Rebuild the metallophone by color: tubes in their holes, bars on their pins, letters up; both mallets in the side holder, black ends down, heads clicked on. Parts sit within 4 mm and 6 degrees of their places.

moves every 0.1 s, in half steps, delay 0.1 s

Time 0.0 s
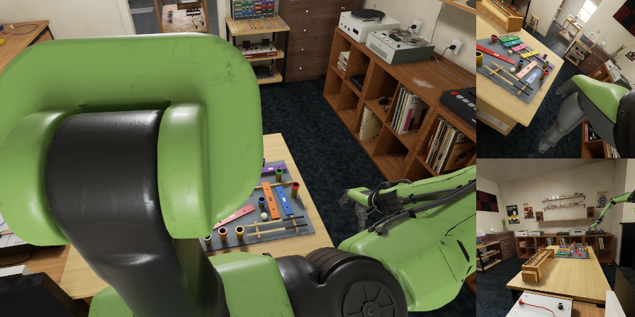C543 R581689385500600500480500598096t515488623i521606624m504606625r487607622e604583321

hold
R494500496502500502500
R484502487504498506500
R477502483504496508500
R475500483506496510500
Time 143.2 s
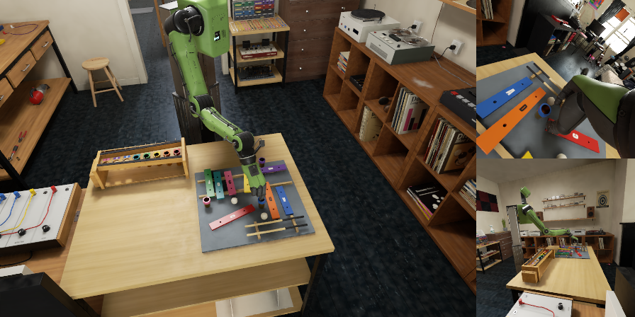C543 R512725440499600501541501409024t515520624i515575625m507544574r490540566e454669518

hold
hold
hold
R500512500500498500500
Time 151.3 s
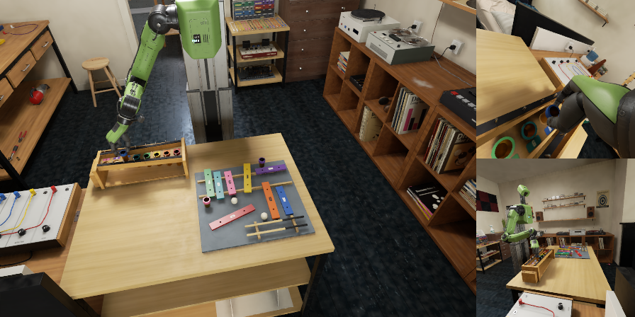C543 R363709490500600500425500434014t516527624i516566625m507545563r490543555e365673579

R500532500500490500500
R500534500500490500500
R502530500500490500500
R502518500
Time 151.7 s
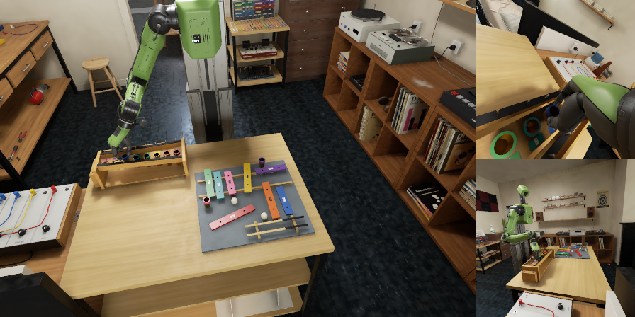C543 R363715490500600500429500429014t516527624i516566625m507545563r490543555e366674581

hold
R500500502
hold
R500500500t504531488i505469487
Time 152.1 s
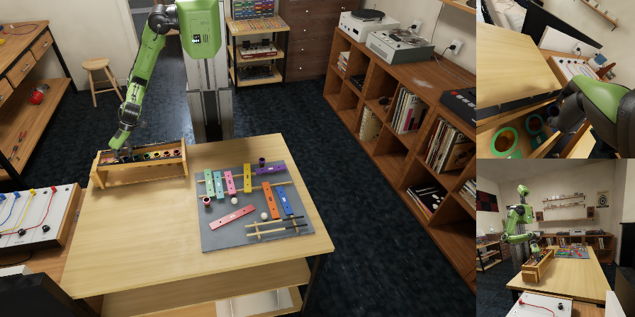C543 R363718490500600500431500428014t516527624i516566625m507545563r490543555e366674582

Rt501511497i501489497
Rt500499500i500501500
Rt499498500i500502500
Rt500497500i501503500
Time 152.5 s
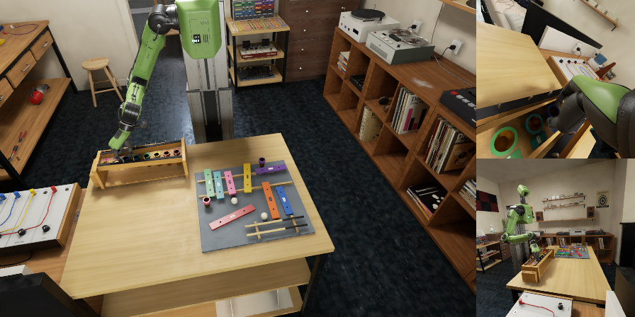C543 R363718490500600500431500428016t516526624i515568625m507545563r490543555e366674582

Rt500497500i501503500
Rt499493500i500507500m500499505r500498505
Rt499495500i499504500m500498507r500497506
Rm500498507r500497507
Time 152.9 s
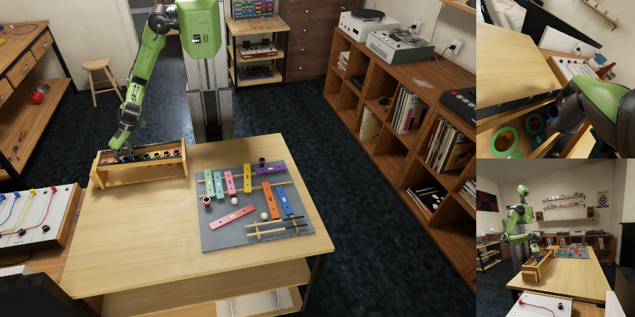C543 R363718490500600500431500428022t516522624i516572625m507545564r490542556e366674582

Rt500500501m499500506r500499506
R500498500t500501500m499500504
R500486500500504500500t500501500m500500503r500501503
R500472500500508500500m500500502
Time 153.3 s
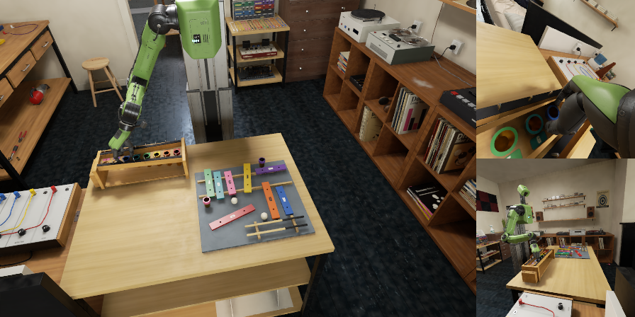C543 R363717490500600500431500428025t515519624i515575625m506544572r490540564e366674582

R502456500500510500500
R508446497500510500500
R525448490500498500500
R545458486500484500500
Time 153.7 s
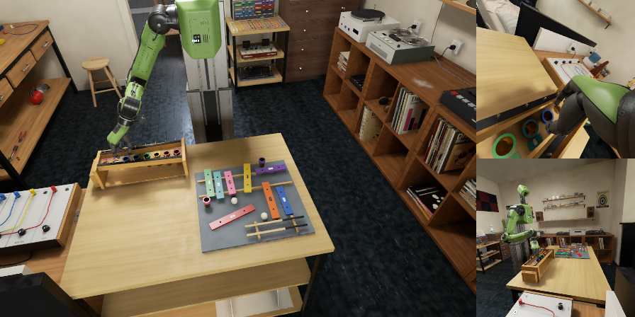C543 R364709490500600499426499432024t515519624i515575625m506543574r490540566e365673579

R557472483498476498500
R561486485498472498500
R555494485500472500500
R545498488500478500500
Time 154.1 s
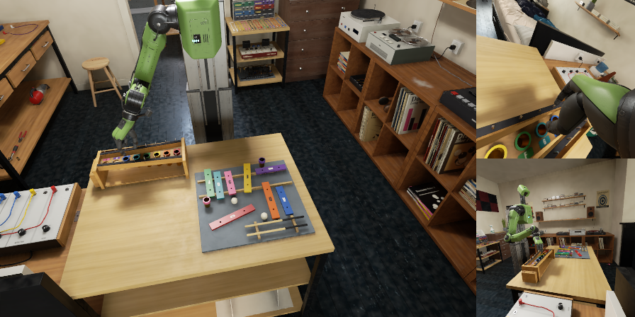C543 R375702487500600498438499422024t515519624i515575625m506543574r490540566e371676576

R526500494500488500500
R510502499
hold
R502500500498500500500
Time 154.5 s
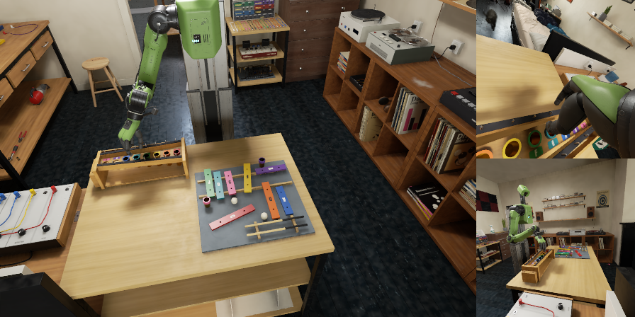C543 R381702486500600499446499416024t515519624i515575625m506543574r490540566e375678575

hold
R500500500500500500500
hold
hold
B500500502
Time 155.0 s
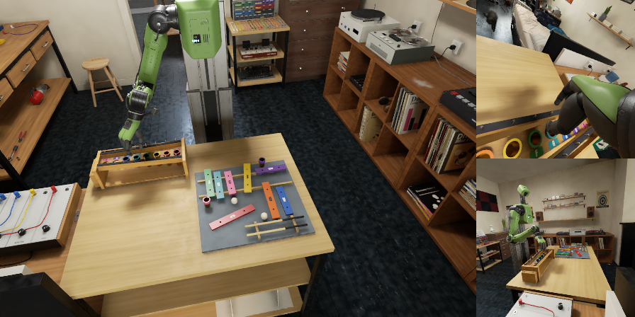C543 R381702486501600498447499415024t515519624i515575625m506543574r490540566e375678576

B500500511
B500500523
B500500536
R504500498 B500500547
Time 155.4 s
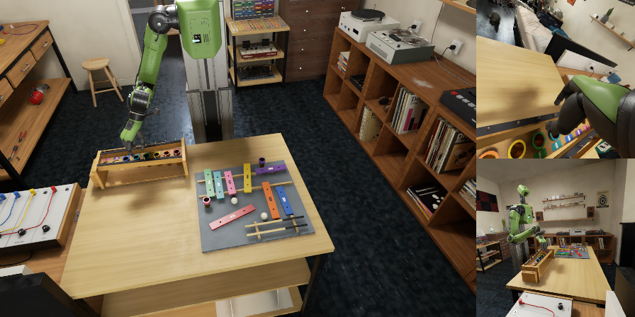C543 R384702484501600498449499414024t515519624i515575625m506543574r490540566e376678573

B500500557
B500500565
B500500570
B500500575
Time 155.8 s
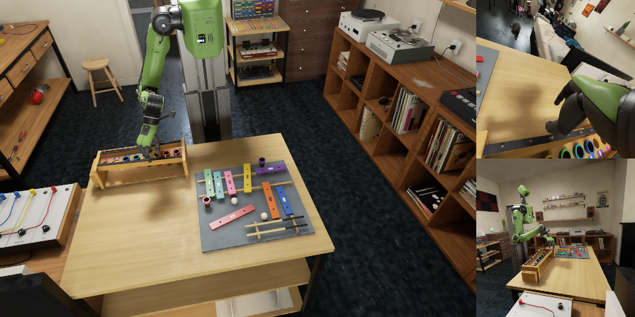C543 R406702474501600499464499407024t515519624i515575625m506543574r490540566e383678562

R502500500 B500500577
B500500578
B500500577
B500500573
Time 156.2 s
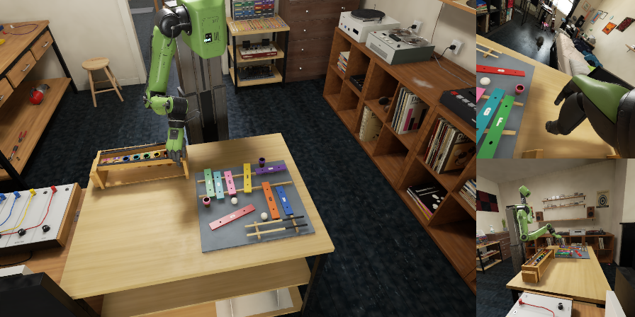C543 R437702468502600499486499401024t515519624i515575625m506543574r490540566e395678547

B500500567
B500500560
B500500551
B500500542
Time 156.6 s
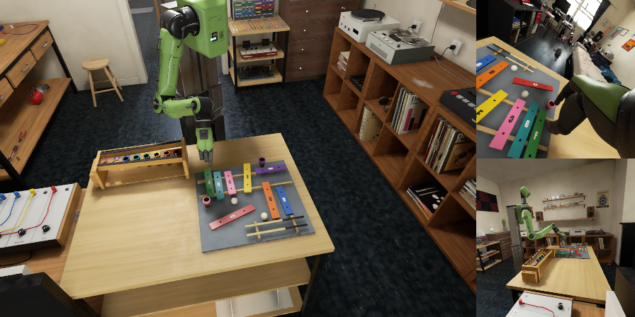C543 R466702468502600499507499400024t515519624i515575625m506543574r490540566e409678537

B500500530
R497500500 B500500517
hold
hold
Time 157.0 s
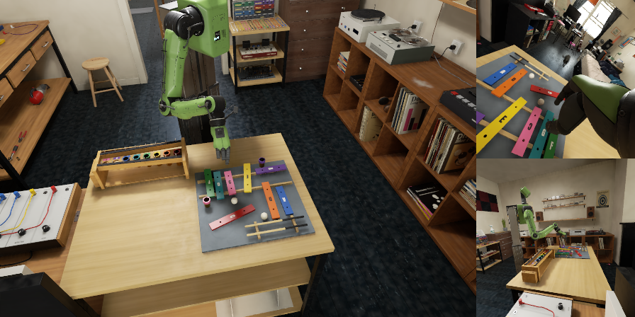C543 R479702470502600499516499401024t515519624i515575625m506543574r490540566e415678534

hold
R500500500
hold
hold
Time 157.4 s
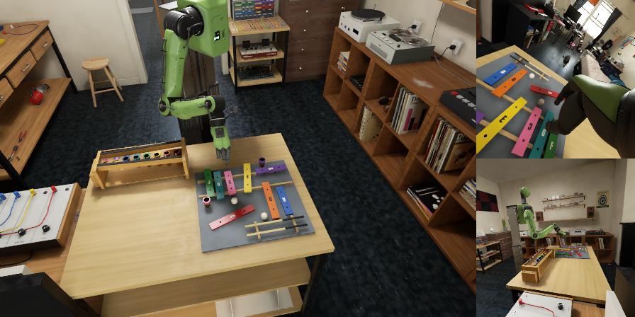C543 R479702470502600499516499401024t515519624i515575625m506543574r490540566e415678534

R517510510500490500500
R536524525503478500500
R553534537503470500500
R562540544503466500500
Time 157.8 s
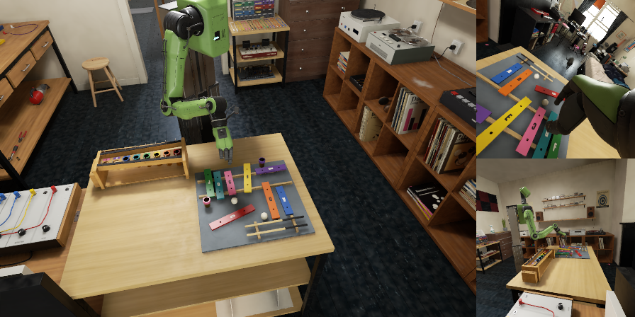C543 R483705472502600500524500403024t515519624i515575625m506543574r490540566e418680537

R567544547503464500500
R570544550500462500500
R571544553500462500500
R571544555500462500500
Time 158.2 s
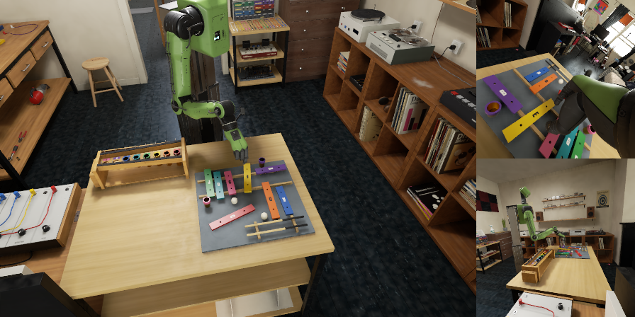C543 R496714482501600502549501413024t515519624i515575625m506543574r490540566e428684547

R573546559498462499500
R572544561498464499500
R559538554499470502500
R546528542499476502500
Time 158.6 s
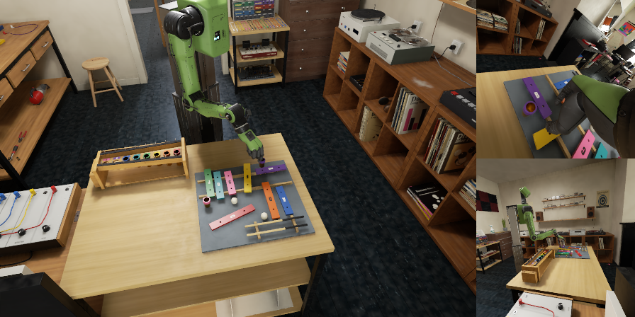C543 R511724494500600501571501429024t515519624i515575625m506543574r490540566e439685558

R528516523498486499500
R511504508
hold
hold
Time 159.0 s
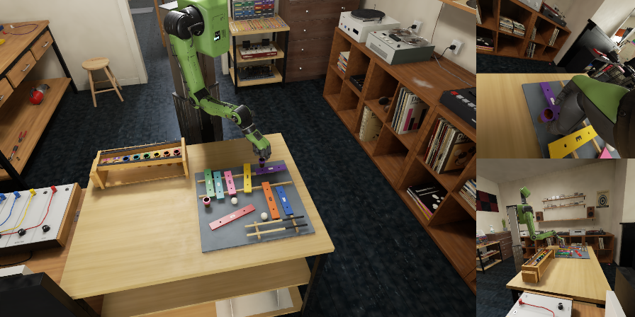C543 R518728500500600500578500438024t515519624i515575625m506543574r490540566e444685562

hold
hold
R502512501
R503524502
R503528502
